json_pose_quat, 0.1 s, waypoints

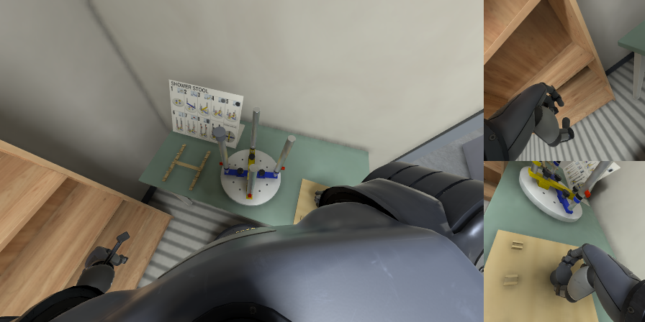R 153 -448 38, 0 0 -100, 94 35 0, 33, tips 15 21 124, 24 68 125, 6 69 125, -10 40 66, -21 39 60. L 240 416 133, 0 0 -100, -64 -77 0, 14, tips 17 -27 106, 17 -67 108, 6 -44 74, -10 -40 66, -21 -39 60. Base. Head -20 62. Camera 110 -22 821, 44 -16 -88, -34 -94 0
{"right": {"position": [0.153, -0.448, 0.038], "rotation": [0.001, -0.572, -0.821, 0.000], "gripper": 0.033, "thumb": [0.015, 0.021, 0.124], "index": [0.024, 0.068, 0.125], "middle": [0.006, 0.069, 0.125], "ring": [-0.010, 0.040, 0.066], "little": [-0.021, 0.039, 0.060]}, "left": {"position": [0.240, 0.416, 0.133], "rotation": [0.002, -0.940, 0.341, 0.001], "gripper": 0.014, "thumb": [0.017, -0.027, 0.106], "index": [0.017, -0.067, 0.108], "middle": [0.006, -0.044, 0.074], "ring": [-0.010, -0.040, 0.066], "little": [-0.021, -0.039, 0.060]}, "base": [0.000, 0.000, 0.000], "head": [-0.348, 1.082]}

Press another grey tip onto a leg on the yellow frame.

{"right": {"gripper": 0.014, "thumb": [0.020, 0.065, 0.106], "index": [0.021, 0.048, 0.118], "middle": [0.005, 0.049, 0.116], "ring": [-0.010, 0.040, 0.063], "little": [-0.021, 0.039, 0.057]}, "left": {"thumb": [0.016, -0.027, 0.106], "index": [0.017, -0.068, 0.108], "middle": [0.006, -0.043, 0.073], "ring": [-0.010, -0.041, 0.066], "little": [-0.022, -0.039, 0.059]}, "base": [0.000, 0.000, 0.001], "head": [-0.345, 1.081]}
